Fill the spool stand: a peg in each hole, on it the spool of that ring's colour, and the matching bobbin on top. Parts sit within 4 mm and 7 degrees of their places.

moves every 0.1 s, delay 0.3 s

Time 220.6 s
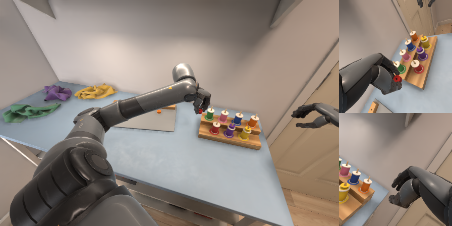C540 R632591352482586547506454588022t517527623i525566625m506566625r486567621e611584227 L543597375503600501418503442019t516472624i525437625m506437625r487459561e442581336 E541540

L512511495
L503509499
L499505500
hold
L500500500
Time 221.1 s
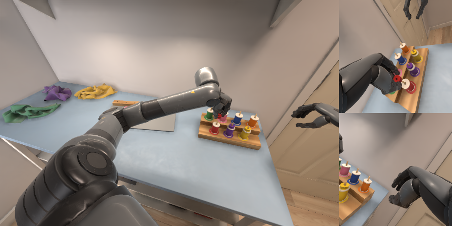C540 R632591352481586547506453588022t517527623i525566625m506566625r486567621e611584227 L559600369503600501416503446019t516472624i525437625m506437625r487459561e453584338 E541540

hold
hold
L501504500
L503509501499500500500
L503510501
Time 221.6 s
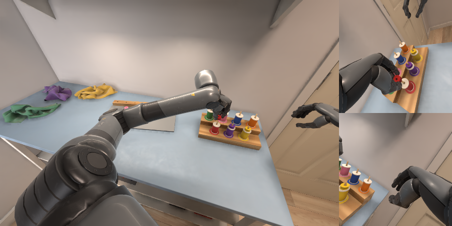C540 R632591352481586547506453588022t517527623i525566625m506566625r486567621e611584227 L559601370504600501416504446019t516472624i525437625m506437625r487459561e453584338 E541540

L501509500
L500510500
L499511499
L499512499
L500511500
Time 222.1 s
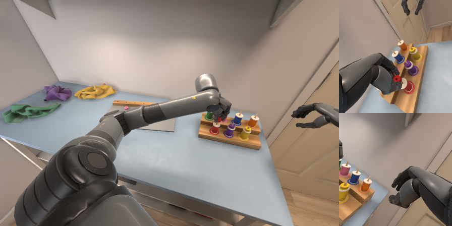C540 R632591352481586547506453588022t517527623i525566625m506566625r486567621e611584227 L560606370504600500416503446019t516472624i525437625m506437625r487459561e453586337 E541540

L500507500
L500503500t501496499i500503499m500502499
L500501500t500499500i500501500m500501500
Lt500501500i500499500m500499500
Lt500501500i500498500m500498500
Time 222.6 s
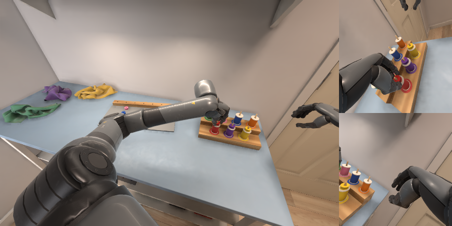C540 R632591352481586547506454588022t517527623i525566625m506566625r486567621e611584227 L560611370504600500416503446019t516472624i525437625m506437625r487459561e452588336 E541540

Lt500502500i500498500m500498500
Lt500502500i500497500m500497500
Lt500505500i501494500m500494500r500500501
Li501493500m500493500r500501503
Lt501503500r500501504
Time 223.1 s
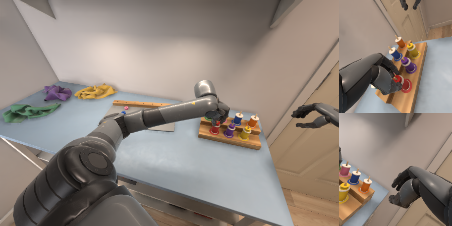C540 R632591352481586547506453588022t517527623i525566625m506566625r486567621e611584227 L560611370504600500416503446024t516475624i525434625m506434625r487459561e452588336 E541540

Lr500501504
hold
hold
Li500501500r500500501
hold
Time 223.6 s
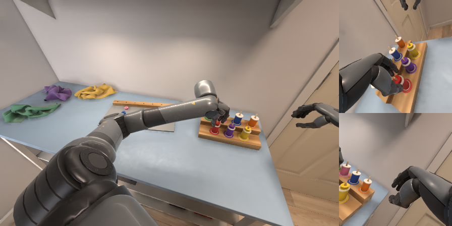C540 R632591352481586547506453588022t517527623i525566625m506566625r486567621e611584227 L560611370504600500416503446035t517479624i526428625m506427625r487460566e452588336 E541540

hold
L500493500
L499484500
L496471502
L490463506
L476470514500503500500
L463482522500506500500
L455494526500508501500
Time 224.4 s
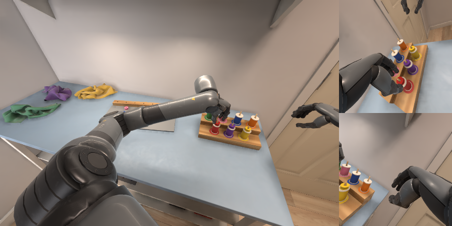C540 R632591352481586547506453588022t517527623i525566625m506566625r486567621e611584227 L558602370504600500416503446035t517479624i526428625m506427625r487460567e452583338 E541540

L454502527500510501500
L455507527500511501500
L455509527500510501500
L455510527500509501500
L455511527500508501500
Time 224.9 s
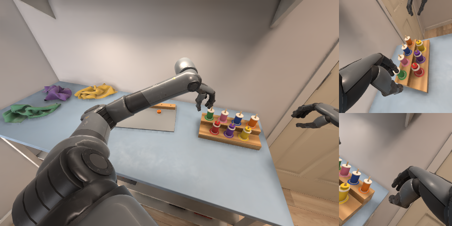C540 R632591352481586547506453588022t517527623i525566625m506566625r486567621e611584227 L535597384503600500408503460035t517479624i526428625m506427625r487460567e436578335 E541540

L455511527500508501500
L455512527500509501500
L456513527500511502500
L455514526500512502500
L457518526500510501500
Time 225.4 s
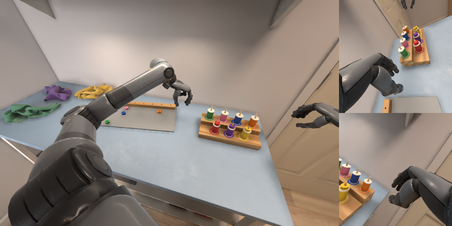C540 R632591352481586547506453588022t517527623i525566625m506566625r486567621e611584227 L512602397502600500403502474035t517479624i526428625m506427625r487460567e427576331 E541540

L460522524500507501500
L467526519500504501500
L476529514
L487525508
L496516503
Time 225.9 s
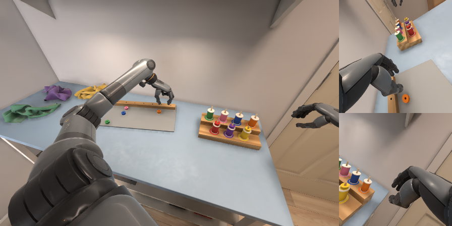C540 R632591352481586547506453588022t517527623i525566625m506566625r486567621e611584227 L489612411501600499400500491035t517479624i526428625m506427625r487460567e430577332 E541540

L500509500
hold
L500501500501500500500
hold
hold
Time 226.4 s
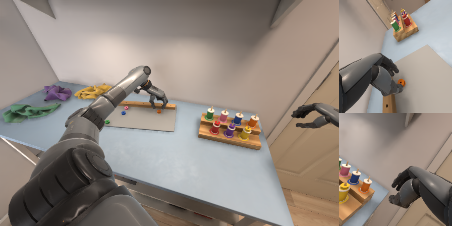C540 R632591352481586547506453588022t517527623i525566625m506566625r486567621e611584227 L484622414500600499400500492035t517479624i526428625m506427625r487460567e431579332 E541540

hold
L499507501500500498500
L498515503501500496500
L498519503
L499517502
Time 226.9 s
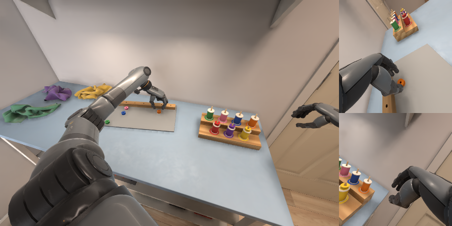C540 R632591352481586547506453588022t517527623i525566625m506566625r486567621e611584227 L484623414501600500400501492035t517479624i526428625m506427625r487460567e431580332 E541540

L500510500
hold
hold
Lt500496500i500504500m500503500
Lt500494500i499507500m500506500
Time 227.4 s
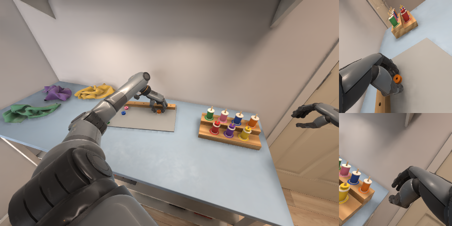C540 R632591352481586547506453588022t517527623i525566625m506566625r486567621e611584227 L483630415503600501400504492035t517479624i526428625m506427625r487460567e432582331 E541540

Lt500494500
Lt500494500i499507500m500506500
Lt500495500i499507500m500506500
Lt500494500i499507500m500506500
Lt500499499i500501499m500506499
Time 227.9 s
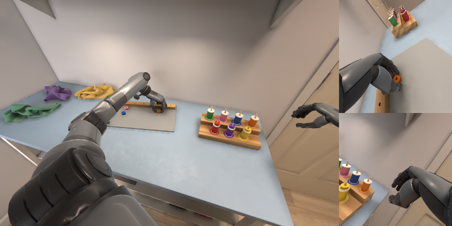C540 R632591352481586547506453588022t517527623i525566625m506566625r486567621e611584227 L483630415503600501400503492022t517473624i525435625m506434625r487460567e432582331 E541540

Lt501494498i500505498m500502499r500500499
Lt501493498r500500498
L500496500m500500499r500500497
L500490500r500500497
L500483500
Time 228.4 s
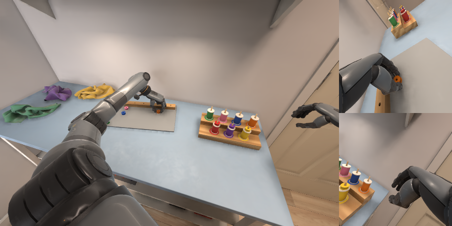C540 R632591352481586547506453588022t517527623i525566625m506566625r486567621e611584227 L483630415503600501400503492019t517473624i525438625m506437625r487460566e432582331 E541540

L500479500
L500481500r500499498
L500487500e497491502
L500493500e498494501
hold
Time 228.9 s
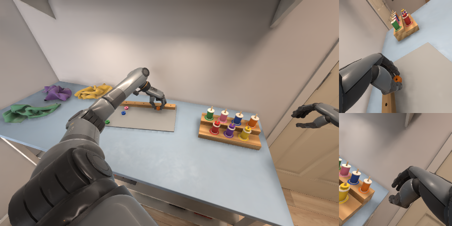C540 R632591352481586547506453588022t517527623i525566625m506566625r486567621e611584227 L483622415503600501400504492019t517473624i525438625m506437625r487460562e431580331 E541540

L500500500
hold
L500499500
L501493499
L504484498
L514476495
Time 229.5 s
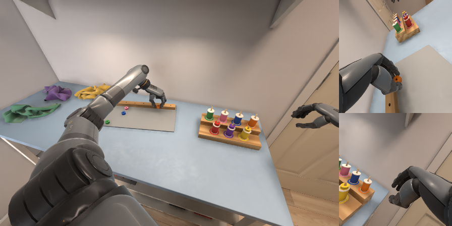C540 R632591352481586547506454588022t517527623i525566625m506566625r486567621e611584227 L483620415503600501400504492019t517473624i525438625m506437625r487459561e430578332 E541540

L525470491
L536472487500498500500
L544476485500495500500
L547482484499493500500
L549485483499492500500
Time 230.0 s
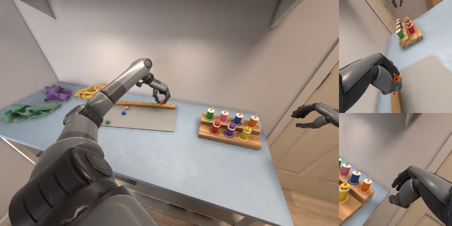C540 R632591352481586547506454588022t517527623i525566625m506566625r486567621e611584227 L496606411503600501401503489019t517473624i525438625m506437625r487459561e430576333 E541540

L549487483500493499500
L549488483500494499500
L550488482500494500500
L549488482500494500500
L549489483500494499500
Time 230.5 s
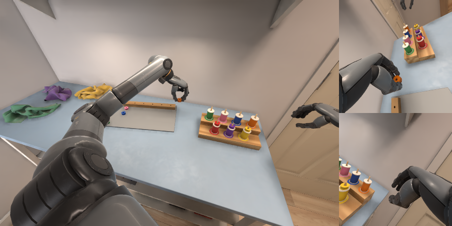C540 R632591352482586547506454588022t517527623i525566625m506566625r486567621e611584227 L520599403503600501403503478019t517473624i525438625m506437625r487459561e437577336 E541540

L549489483500495499500
L550488483500495500500
L549488483500494500500
L549488483500494500500
L549489482500494500500
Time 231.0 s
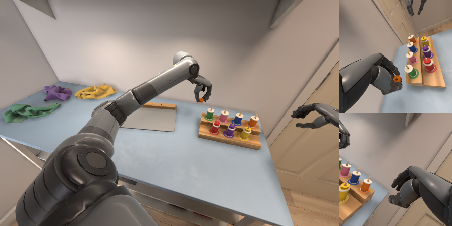C540 R632591352482586547506454588022t517527623i525566625m506566625r486567621e611584227 L548593393503600500405503467019t517473624i525438625m506437625r487459561e453577341 E541540

L549489482500495499500
L550489483500494499500
L550490483500493500500e541489498
L549492483500492500500
L549495483501492499500
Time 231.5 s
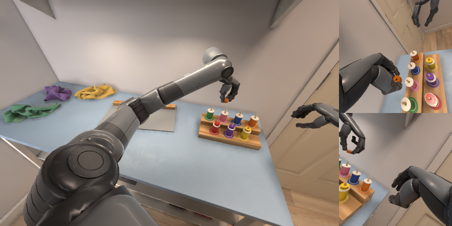C540 R632591352482586547506454588022t517527623i525566625m506566625r486567621e611584227 L575587384503600500410503457019t517473624i525438625m506437625r487459561e475574342 E541540

L549500482501494499500
L542509485500497500500
L533518489
L518520494
L505516498
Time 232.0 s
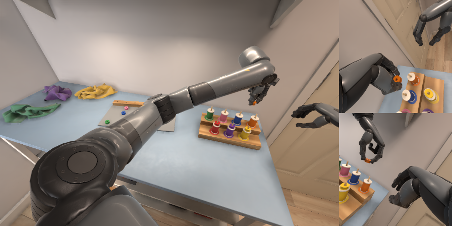C540 R632591352482586547506453588022t517527623i525566625m506566625r486567621e611584227 L601586375503600500415502447019t517473624i525438625m506437625r487459561e497568338 E541540

L500510500
L499505500
hold
hold
hold
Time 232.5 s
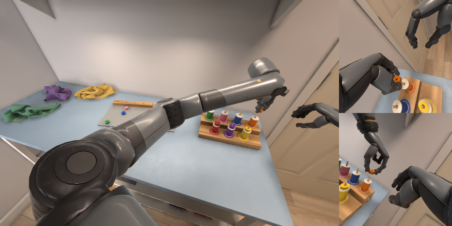C540 R632591352482586547506454588022t517527623i525566625m506566625r486567621e611584227 L606593374503600500415502447019t517473624i525438625m506437625r487459561e501571335 E541540

hold
L500505502500500499500
L501510502500500498500
L501512501
L500510501
L500510500
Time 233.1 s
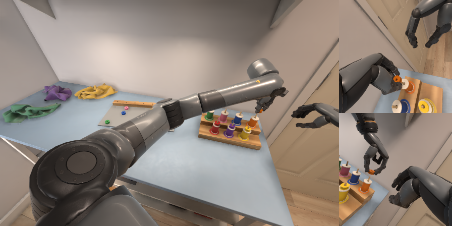C540 R632591352481586547506453588022t517527623i525566625m506566625r486567621e611584227 L606595374504600500415503447019t517473624i525438625m506437625r487459561e500572335 E541540

L500511500
L500512500
L500512500
L500509500
Lt501495499i500503499
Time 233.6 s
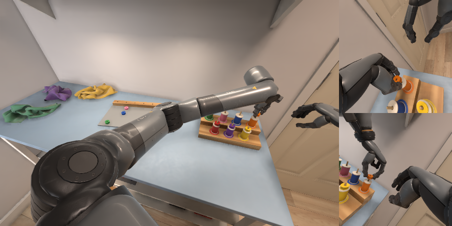C540 R632591352481586547506453588022t517527623i525566625m506566625r486567621e611584227 L606601375505600500415504447019t517473624i525438625m506437625r487459561e499575334 E541540

L500501499t500498500i500501500m500501500
Lt500501500i500499500m500499500
Lt500501500i500499500m500498500
Lt500502500i500498500m500498500
Lt500503500i500497500m500497500
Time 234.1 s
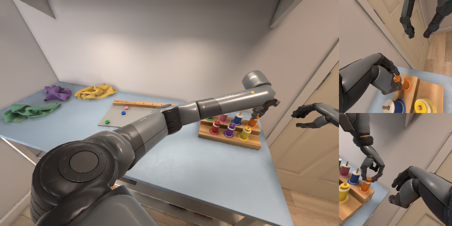C540 R632591352481586547506453588022t517527623i525566625m506566625r486567621e611584227 L606604375505600500415504447020t516473624i525437625m506437625r487459561e499576334 E541540

Lt500505500i501493500m500494500r500500501
Lt500505500i501492500m500493500r500501503
Lt500502500m500495500r500501504
Lr500500504
hold
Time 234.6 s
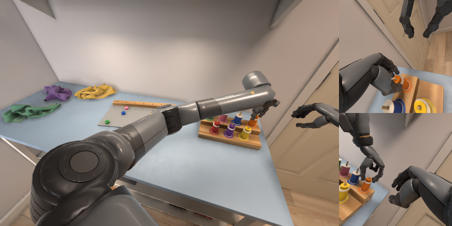C540 R632591352481586547506453588022t517527623i525566625m506566625r486567621e611584227 L606604374505600500415504447034t516479624i526429625m506429625r487460563e499576334 E541540

hold
Lr500500501
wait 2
L500492500
L499483500
L495471501e497486506
L488464503
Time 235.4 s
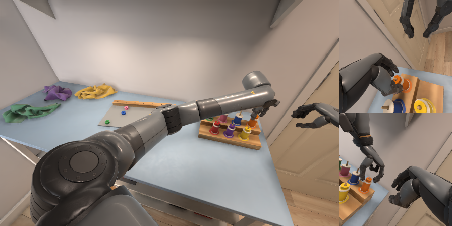C540 R632591352481586547506453588022t517527623i525566625m506566625r486567621e611584227 L606604374505600500415504447035t516479624i526427625m506428625r487460567e499576334 E541540

L473468506
L458479509
L449491511
L447499512500501501500
L447504512
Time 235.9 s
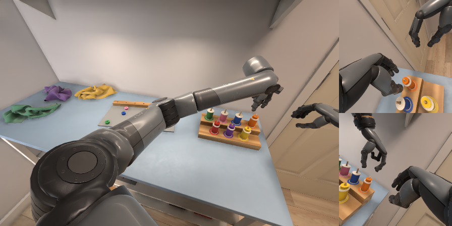C540 R632592352481586547506453588022t517527623i525566625m506566625r486567621e610584227 L598589376505600500415504447035t516479624i526427625m506427625r487460567e490572340 E541540

L447506511499501501500
L447508511499501501500
L447509511e452504498
L447508511500501501500e453500496
L447508511
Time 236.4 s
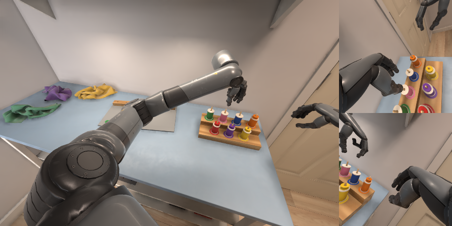C540 R632592352481586547506453588022t517527623i525566625m506566625r486567621e611584227 L570589382505600500415504448035t516479624i526427625m506428625r487460567e465577342 E541540

L448508511499501501500
L448508511
L449507512499501501500
L448507511
L448507511500501501500
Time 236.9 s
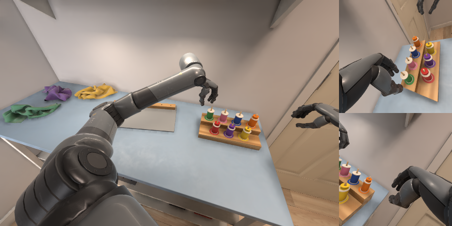C540 R632591352481586547506453588022t517527623i525566625m506566625r486567621e611584227 L541593388504600500414503449035t516479624i526427625m506427625r487460567e440577337 E541540

L448507511
L448507511500501501500
L448508511
L448508512
L448507512499501501500
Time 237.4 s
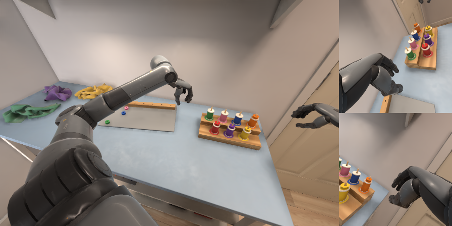C540 R632591352481586547506453588022t517527623i525566625m506566625r486567621e611584227 L512597394503600500413503451035t516479624i526427625m506427625r487460567e421575327 E541540

L449507511
L449507511
L448508511500500502500
L448508511500501502500
L449507511
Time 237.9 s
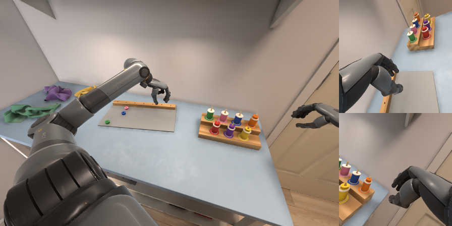C540 R632591352481586547506453588022t517527623i525566625m506566625r486567621e611584227 L484601400503600500412502452035t516479624i526427625m506427625r487460567e412576318 E541540

L449508512500501501500
L449509511
L449511511500501501500
L451515511500501501500
L453518511
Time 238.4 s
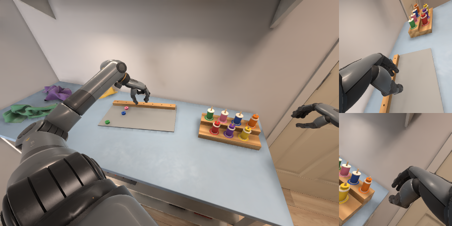C540 R632591352481586547506453588022t517527623i525566625m506566625r486567621e611584227 L453606406501600500412501453035t516479624i526427625m506427625r487460567e409578313 E541540

L461524509
L472528506
L485524503
L495516501
L500509500
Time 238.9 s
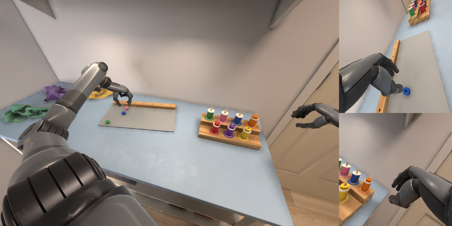C540 R632591352481586547506453588022t517527623i525566625m506566625r486567621e611584227 L431616411501600500411501454035t516479624i526427625m506428625r487460567e410578315 E541540

L500504500
L500501500
hold
hold
L500507498501500499500
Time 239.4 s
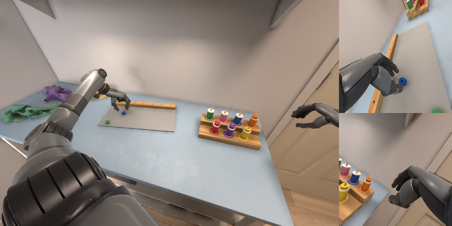C540 R632591352481586547506453588022t517527623i525566625m506566625r486567621e611584227 L428623411500600500411500454035t516479624i526427625m506427625r487460567e411580315 E541540

L499514497502500497500e497506493
L499517497502500497500
L499516498
L500510500
hold
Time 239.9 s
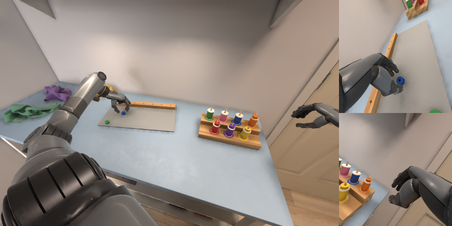C540 R632591352481586547506453588022t517527623i525566625m506566625r486567621e611584227 L428627410503600502411504454035t516479624i526427625m506427625r487460567e411582313 E541540

Li500500499
Lt501495499i500505499m500503500
Lt501493500i499506500m500505500
Lm500505500
Lt500495500i500505500m500505500
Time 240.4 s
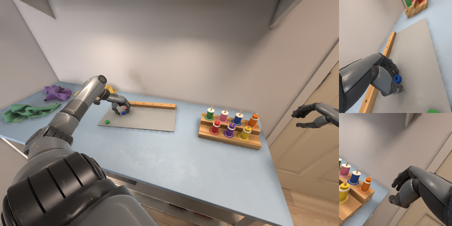C540 R632591352481586547506453588022t517527623i525566625m506566625r486567621e611584227 L428630410503600502411504454034t516478624i526428625m506428625r487460567e411583313 E541540

Lt500495500i499506500m500505500
Lt500495500i499506500m500505500
Lt500500499i500501500m500505500
Lt500496499i500503499m500501499
L500500500t500493498i500504499m500501499r500500498
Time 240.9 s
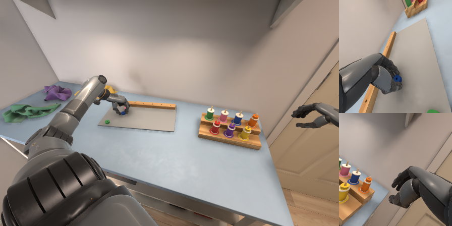C540 R632591352481586547506453588022t517527623i525566625m506566625r486567621e611584227 L428630410503600502411504454020t517472624i525436626m506436625r487460567e411583313 E541540

L500496500r500500497
L500490500t501494499
L500483500m500502499r500500497
L500479500
L500481500
L500487499
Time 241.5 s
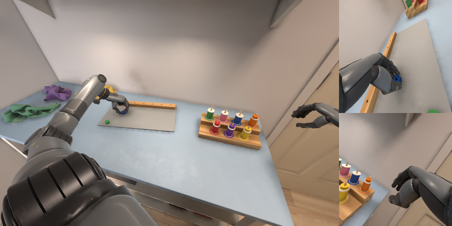C540 R632591352481586547506454588022t517527623i525566625m506566625r486567621e611584227 L428627410503600502411504454019t516472624i525436625m506436625r487460564e410582313 E541540

L500494500
L500498500
hold
hold
L504493499
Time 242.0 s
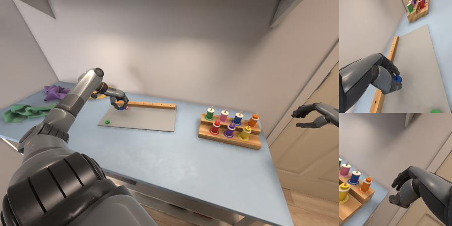C540 R632591352481586547506453588022t517527623i525566625m506566625r486567621e611584227 L428620410503600502411504454019t517472624i525437625m506436624r487460562e409580313 E541540

L510487498
L524482495
L537480492
L546482490
L550485489499499500500e499499499
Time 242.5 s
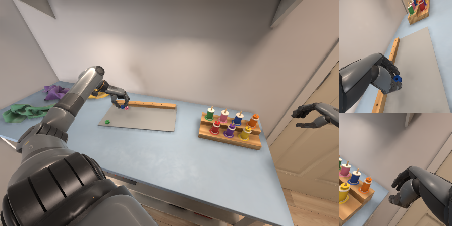C540 R632591352482586547506454588022t517527623i525566625m506566625r486567621e611584227 L434615409503600502411504454019t517472624i525437625m506436624r487460562e409579312 E541540

L553487489499498499500e499497499
L554488489
L553488488
L553488489500499499500
L553489489
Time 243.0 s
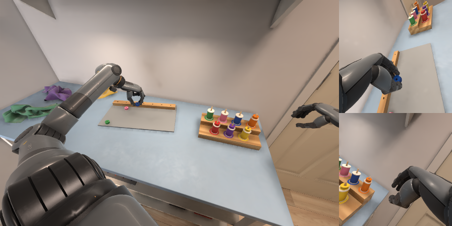C540 R632591352481586547506454588022t517527623i525566625m506566625r486567621e611584227 L461607404503600501412503453019t517472624i525437625m506436624r487460562e408579312 E541540

L553489489500499499500
L553489488
L553488488500499499500
L553488489
L553488489
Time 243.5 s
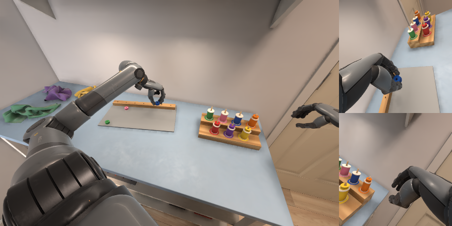C540 R632591352482586547506454588022t517527623i525566625m506566625r486567621e611584227 L490601398504600501413504451019t517472624i525437625m506436624r487460562e413576319 E541540

L553489489500499499500
L553489489
L553488489500499499500
L553488489
L553489489500499499500
